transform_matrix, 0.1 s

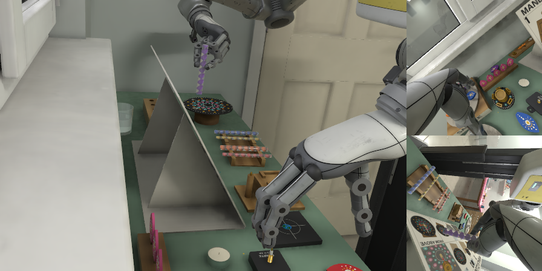R 463 -181 231, 43 73 -53, -87 50 -2, 3, tips 16 36 134, 18 63 135, 7 49 68, -11 46 61. L 434 468 199, 0 0 -100, -100 0 0, 104, tips 9 10 133, 25 -112 135, 6 -113 135, -11 -113 131. Base. Camera 647 840 463, -18 -91 -38, -98 16 9
right matrix: -0.252 -0.865 0.434 0.463 -0.467 0.501 0.728 -0.181 -0.848 -0.019 -0.530 0.231; gripper: 0.003; thumb: 0.016 0.036 0.134; index: 0.018 0.063 0.135; middle: 0.007 0.049 0.068; ring: -0.011 0.046 0.061
left matrix: 0.000 -1.000 -0.001 0.434 -1.000 0.000 -0.003 0.468 0.003 0.001 -1.000 0.199; gripper: 0.104; thumb: 0.009 0.010 0.133; index: 0.025 -0.112 0.135; middle: 0.006 -0.113 0.135; ring: -0.011 -0.113 0.131
base: 0.000 0.000 0.000

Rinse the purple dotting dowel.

right matrix: -0.349 -0.734 0.583 0.497 -0.400 0.679 0.616 -0.230 -0.847 -0.018 -0.531 0.233; gripper: 0.000; thumb: 0.014 0.047 0.130; index: 0.019 0.053 0.131; ring: -0.011 0.047 0.061
left matrix: 0.000 -1.000 -0.001 0.434 -1.000 0.000 -0.001 0.468 0.001 0.001 -1.000 0.199
